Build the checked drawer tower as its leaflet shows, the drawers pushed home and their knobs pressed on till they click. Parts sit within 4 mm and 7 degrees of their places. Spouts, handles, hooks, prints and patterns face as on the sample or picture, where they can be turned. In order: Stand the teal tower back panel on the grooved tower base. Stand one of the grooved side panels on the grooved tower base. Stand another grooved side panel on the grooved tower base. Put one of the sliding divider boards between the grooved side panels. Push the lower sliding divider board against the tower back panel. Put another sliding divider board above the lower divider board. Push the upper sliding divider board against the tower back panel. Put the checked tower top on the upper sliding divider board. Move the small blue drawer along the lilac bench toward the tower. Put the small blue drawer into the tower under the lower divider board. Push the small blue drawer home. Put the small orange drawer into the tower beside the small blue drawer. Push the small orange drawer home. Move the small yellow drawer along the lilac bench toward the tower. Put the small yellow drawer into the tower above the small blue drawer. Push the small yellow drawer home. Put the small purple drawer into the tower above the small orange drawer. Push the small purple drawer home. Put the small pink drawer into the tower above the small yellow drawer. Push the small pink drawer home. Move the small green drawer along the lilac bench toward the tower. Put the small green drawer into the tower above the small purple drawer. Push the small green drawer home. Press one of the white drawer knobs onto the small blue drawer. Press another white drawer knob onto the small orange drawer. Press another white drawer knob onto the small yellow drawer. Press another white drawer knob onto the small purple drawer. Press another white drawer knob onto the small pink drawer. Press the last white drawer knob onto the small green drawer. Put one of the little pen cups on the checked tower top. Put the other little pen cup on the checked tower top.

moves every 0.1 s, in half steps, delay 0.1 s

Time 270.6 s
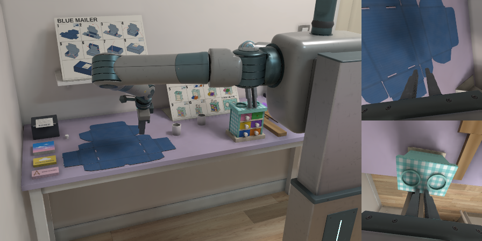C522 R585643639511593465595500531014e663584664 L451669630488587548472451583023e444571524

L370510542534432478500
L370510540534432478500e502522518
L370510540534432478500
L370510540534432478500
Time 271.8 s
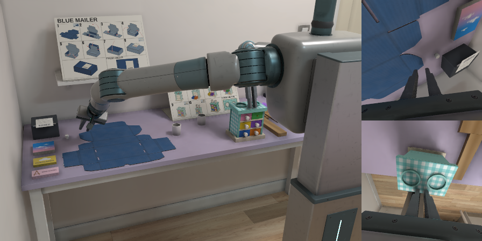C522 R585643639512593465595500531014e663584664 L384672643455569557411467470023e446585537

L410498494529440463500
L427506494522452470500
L457518499514468482500
L480528501506482492500
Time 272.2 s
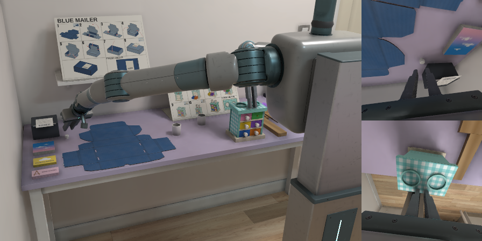C522 R585643639512593465595500531014e663584664 L366672641451571551426497433023e450590549

L497524503
L500512502500498500500
hold
hold
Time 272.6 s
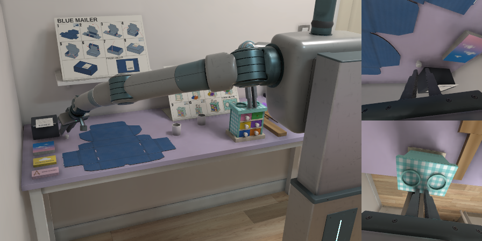C522 R585643639512593465595500531014e663584664 L364676641450571550429500429023e452593552

L504498501500500500500
hold
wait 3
L506496501
L508494500
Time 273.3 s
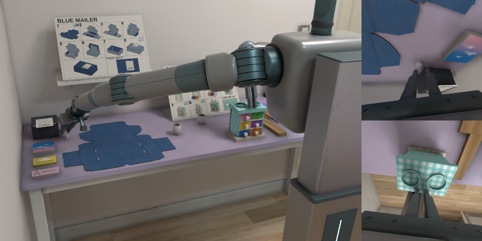C522 R585643639511593465595500531014e663584664 L364676642450571550429500429023e452593552

L508494500
hold
hold
hold
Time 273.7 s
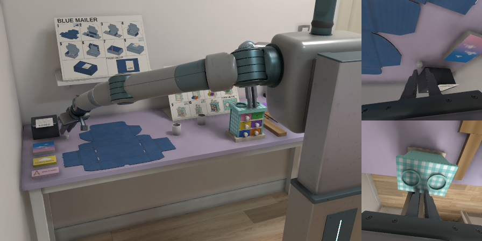C522 R585643639511593465595500531014e663584664 L364676642450571550429500429023e451592551

L506506501
L509516502
L511526502
L506530501
L504526499
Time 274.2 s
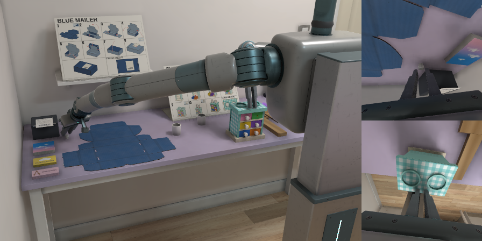C522 R585643639511593465595500531014e663584664 L365679642450571550429500429023e453595553

L504518499
L504506499
hold
hold
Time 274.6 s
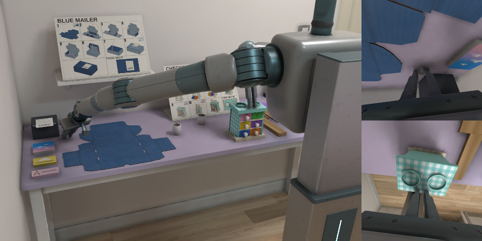C522 R585643639511593465595500531014e663584664 L365682642450571550429500429023e454597554

hold
L504498501500500500477
hold
L504498499
hold
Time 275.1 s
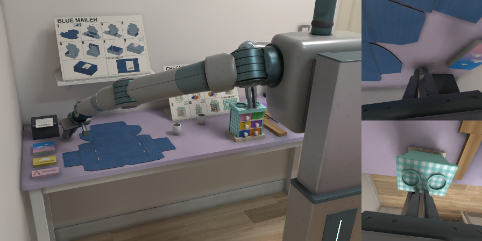C522 R585643639511593465595500531014e663584664 L365682642450571550429500429016e454597554

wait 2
L504484499
L506472501
L515458501498506502500
L533458503495512503500
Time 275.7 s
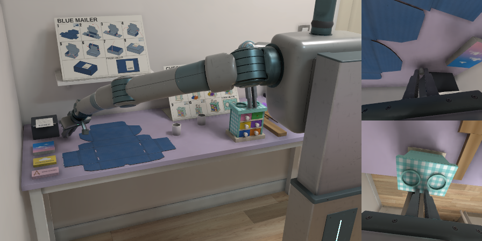C522 R585643639512593465595500531014e663584664 L365680642450571550429500429016e453596553

L564464504489524507500
L595472505485536507500
L622474505482546510500e475450436
L637476506478550513500
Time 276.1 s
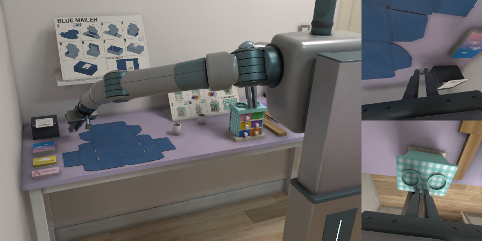C522 R585643639511593465595500531014e663584664 L376674643455572553420492441016e448588544

L645474506476554514500
L647476506476554514500
L647478506476556512500
L645478506476556512500
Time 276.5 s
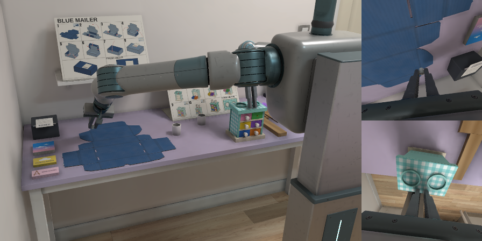C522 R585643639511593465595500531014e663584664 L400669643465576555407478470016e445580534

L645478506474556514500e496472493
L644476504474556514500e497470503
L644476502475556516500
L641476497473556516500
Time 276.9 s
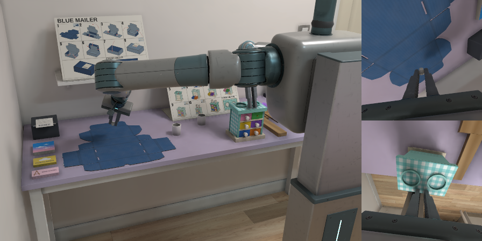C522 R585643639511593465595500531014e663584664 L425665644476581554405468506016e444576531

L640476493472556521500
L639476491470556523500
L641476487471556525500
L638476483471556527500e505478550
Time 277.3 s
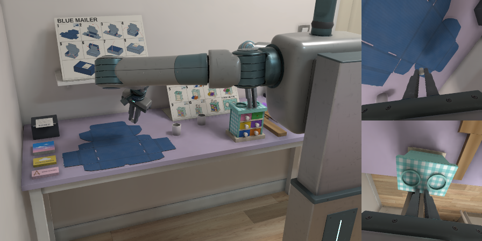C522 R585643639511593465595500531014e663584664 L449661643482586547418460542016e444572533

L634474478470556529500
L632474474468556532500
L631472470467554534500
L628472469468554538500
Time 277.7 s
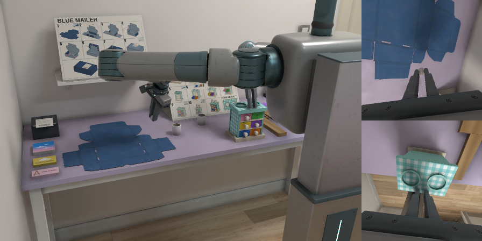C522 R585643639511593465595500531014e663584665 L475656638479591537450458575016e446568546

L627470465468556540500
L625470462468556542500e547470627
L620470461471556543500e558466637
L618470459471554545500
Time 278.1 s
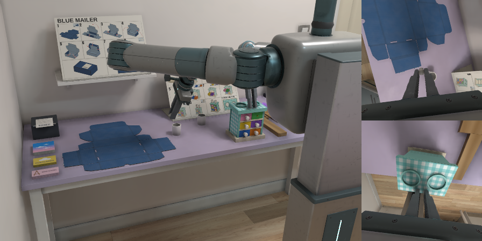C522 R585643639511593465595500531014e663584664 L494651632469590530484464592016e451565560

L615470458472554547500
L613468456472552547500
L611468456472552547500
L611468456472552547500
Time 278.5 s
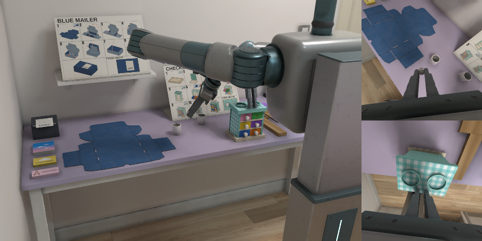C522 R585643639511593465595500531014e662584664 L514646625453584529523480595016e465560586

L612468458472554549500
L616470461474554547500e693496637
L622476468477554544500e705502620
L629484479480552537500e717490597
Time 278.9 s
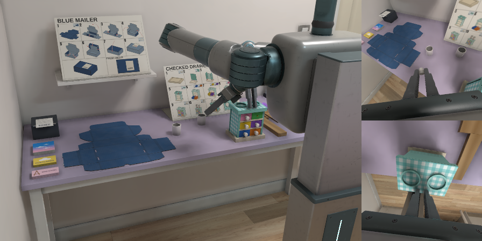C522 R585643639511593465595500531014e662584664 L533640618441573534555506583016e494559613

L634496492486552528500e719466571
L637508508491550516500e717436545
L637522524497546503500e683442520
L635534537500540492500e629468510
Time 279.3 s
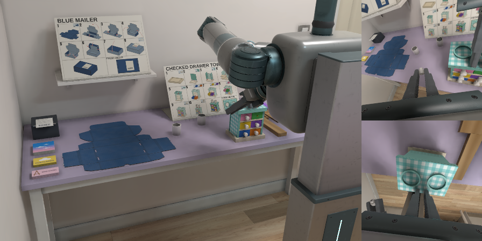C522 R585643639511593464595500531014e662584664 L557640617442566548576522561016e533555627

L632544548504536483500
L625550556507534476500
L620550557508532474500
L611546555508530472500
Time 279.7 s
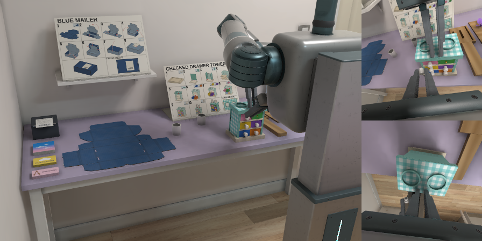C522 R585643639511593465595500531014e662583664 L582649626462569562590512542016e555554629

L589540548505524478500
L561532542504518483500e486534501
L528522535e464532504
L505514532e455532502
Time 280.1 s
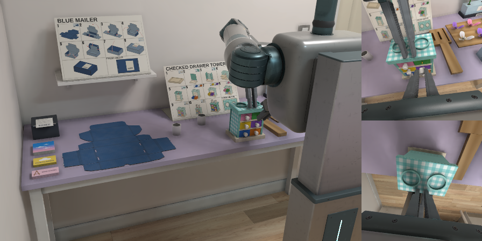C522 R585643639511593465595501531014e662583664 L595654633476571567595502532016e556557629

L495504522
hold
hold
L498500500
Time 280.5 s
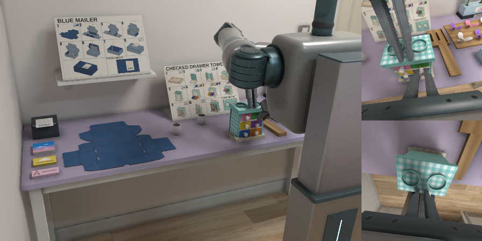C522 R585643639511593465595500531014e662584664 L595656637478571567595500531016e551561629

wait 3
L498500498
L496502499
hold
L496502499
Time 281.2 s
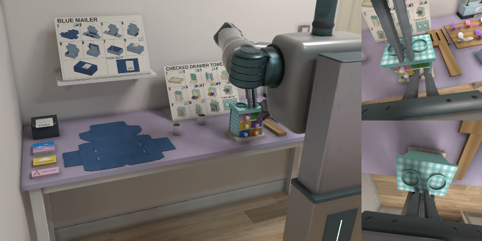C522 R585643639511593465595500531014e662584664 L594656637478571567595500531016e550561629

hold
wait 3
L498500500
L497500503
L497498505
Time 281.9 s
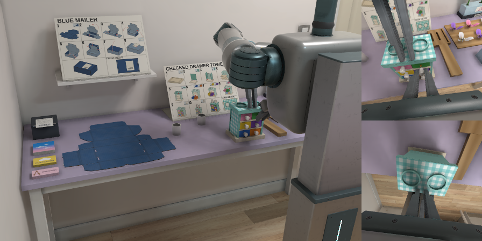C522 R585643639511593465595500531014e662584664 L594656637478571567595500531016e550561629

L497498507
L496498509
L496500509
L494500512500502500500
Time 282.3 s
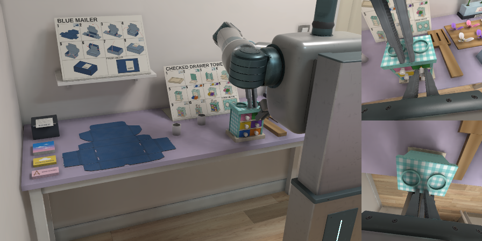C522 R585643639511593465595500531014e662584664 L593656638478571567595500531016e549560629

R506532490 L493502516
R508532488 L492502518
R509532484 L492504520
R508532482 L493504522
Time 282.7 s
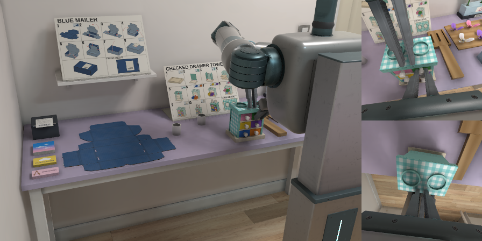C522 R585643639511593466595500531014e663584665 L593656640479571567596500530016e547559629

hold
L491504523
hold
R508532482 L493504522
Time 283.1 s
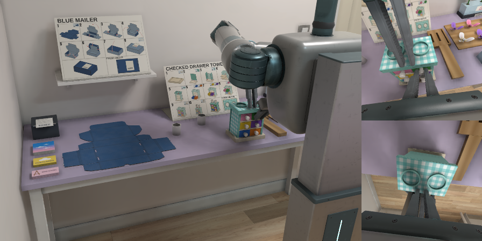C522 R585643639510594467595500531014e663584665 L593656640479572567596500529016e547559629

R507532484 L493502516
R506530488 L496500509
R506530490 L500500500
R505530495 L502498491
L503498487
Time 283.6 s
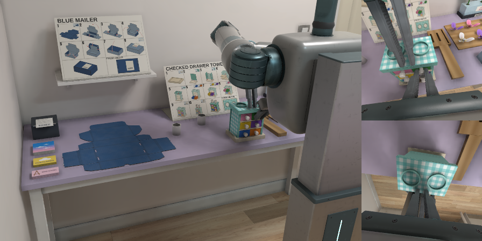C522 R585643639511593466595500531014e663584665 L593656640479571567595500530016e547559629

R505530495498502498500 L504498483
hold
hold
hold
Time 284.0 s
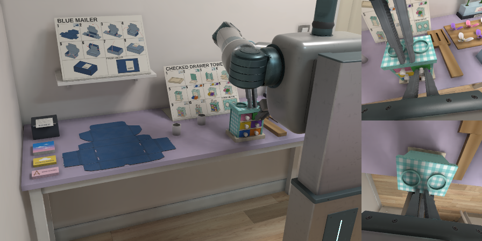C522 R585643639511593465595500531014e662584665 L593656638479571568595500530016e549560629

hold
L499500504
L496500509
L495500513
L493500514
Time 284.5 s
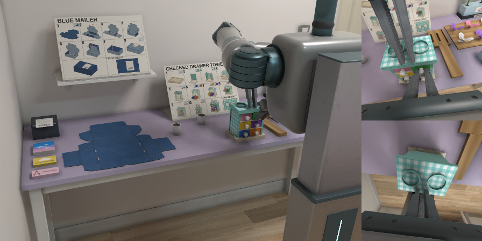C522 R585643639511593465595500531014e662584665 L593656639479571567595500530016e548560629

L496500511
hold
L500500502
L500500500502500500510
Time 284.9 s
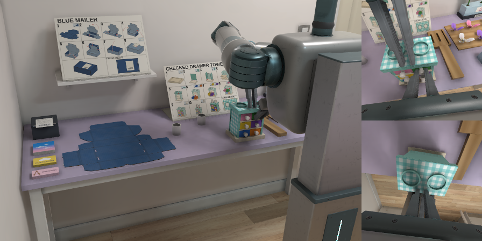C522 R585643639511593465595500531014e662584664 L593656640479571567595500530016e547559629

L500500498
R505528495 L500500498500500500500
R505518495
R505506495 L502498498
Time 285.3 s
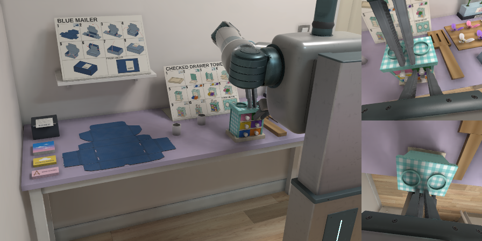C522 R585643639511593465595500531014e662584664 L593656640479571567595500530026e548560629

R505486497 L504490489
R510464500 L505478478
R526454508504500501500 L509458465498500500500
R546456522509500504500 L508442463496502499500
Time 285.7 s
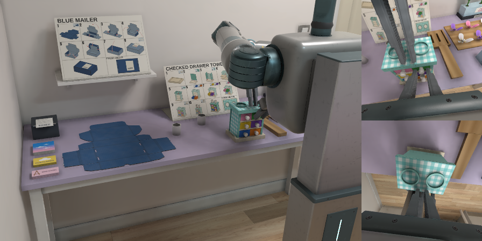C522 R587639640511593465595500531014e664581665 L593653637479571567595500530026e549558629

R573470541515500505500 L498430480487504497500
R591478557518500506500 L483426506481506496530
R599484568517500504500 L458434542483504498500
R601488574517500504500 L440446569489504498500
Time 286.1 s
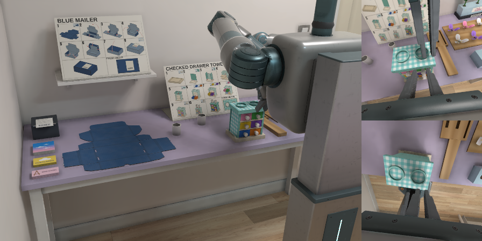C522 R602634649508596474595501531014e681576664 L591641637482577561596501527057e539545627

R601492576517500504500 L423456587493502497500
R602494578517500504500 L415462597495502497500
R602494578517500504500 L409474596491502498500
R602496578515500505500 L404492593487504499500
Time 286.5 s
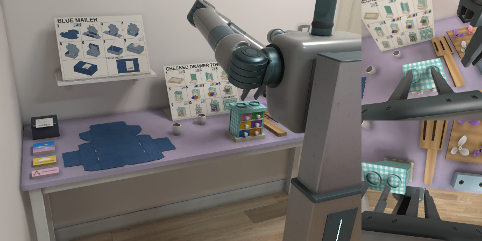C522 R617633661505598483595501531014e695575661 L580634651483580558597501526056e522538622

R602496579517500504500e592486463 L401512588479508497500e395494454
R600498578517500504500 L401532580472510494500e409508459
R594498571517500504500 L403552569466512493500
R584502561515500503500 L405568558463512492500
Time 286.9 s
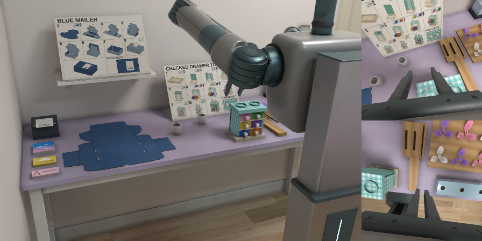C522 R635633675501600493595501531014e713572655 L563637667487587547598503522056e503535613

R564502545513500503500 L404576555459514493500
R542500530509500502500 L403578553459514491500
R522498514 L405578550457514491500
L407578550459514493500
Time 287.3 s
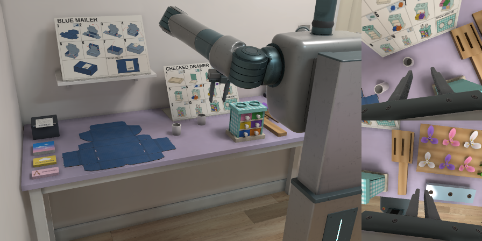C522 R647633684499600499595501531014e724572648 L544652678495598521599502512056e493547611

R500498500 L417574543464514494500
L430570536470512494500
L455558520481508496500
L477546507
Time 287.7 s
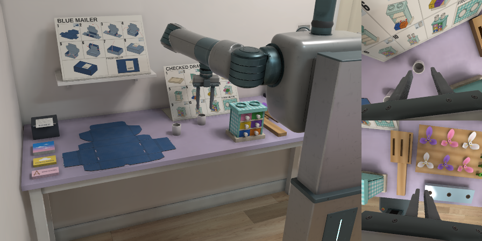C522 R647633684500600500595501531014e724572648 L532664685500600502600500506056e495559614

L494526499
hold
hold
hold
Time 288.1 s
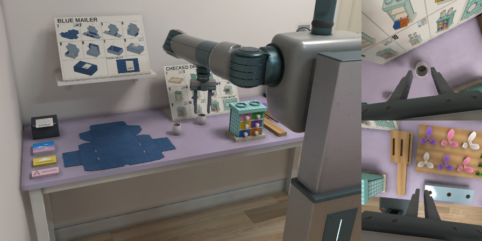C522 R647633684500600500595501531014e724572648 L530669686500600500600500505056e497566615

L500498498500500500500
hold
R497498497
R495498495
hold
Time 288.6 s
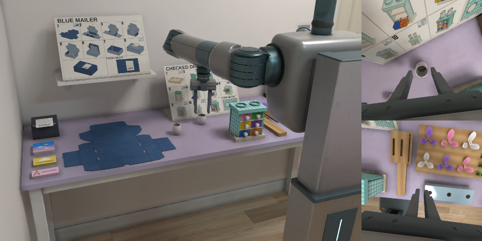C522 R647633684500600500595501531014e724572648 L530669686500600500600500504056e498566615

hold
hold
hold
L497506495
L497516495
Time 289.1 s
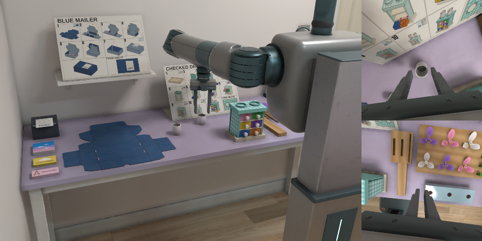C522 R646633684500600500595501531014e724572648 L530669686500600500600500504056e498566615

L497532495
R498498498 L499540496
L499542496
L499534496
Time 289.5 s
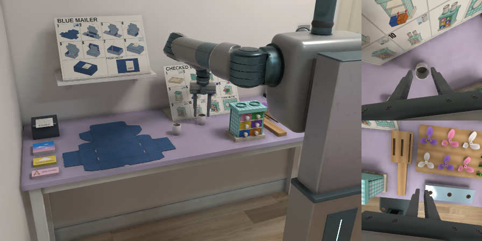C522 R646633684500600500595501531014e724572648 L530675686500600500600500505056e498570615

L498522498
L500514498
hold
hold
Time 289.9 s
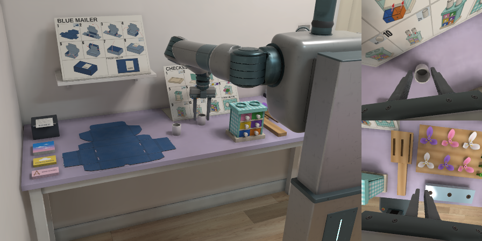C522 R646633684500600500595501531014e724572648 L530679686500600500600500505056e499572616

hold
L499498496500500500480
hold
hold
hold
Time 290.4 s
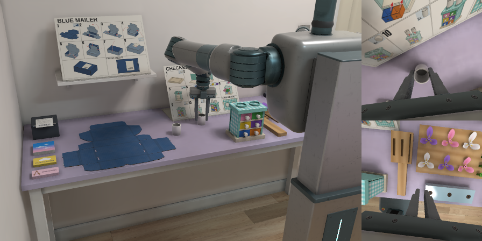C522 R646633684500600500595501531014e724572648 L530679686500600500600500505042e499573616

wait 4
L499496496
L499494496
hold
L499496496
hold
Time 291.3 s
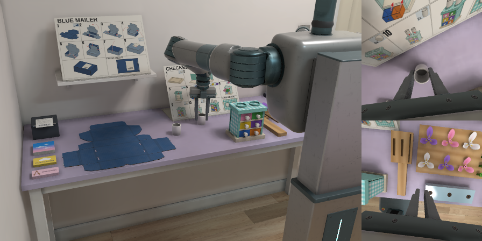C522 R646633684500600500595501531014e724572648 L530678685500600500600500505042e499572616

hold
L499486496
L499470496
L505444493
L511426483e487448495
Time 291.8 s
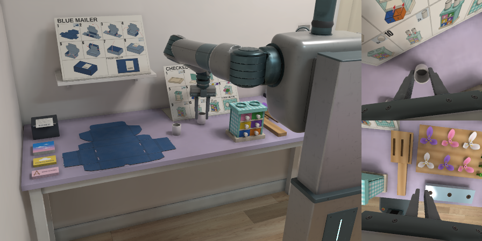C522 R646633684500600500595501531014e724572648 L530676685500600500600500505042e498571615

L527410465e483430489
L541402448500500500500e480420484
L553398437e481420482
L554396432e485420481
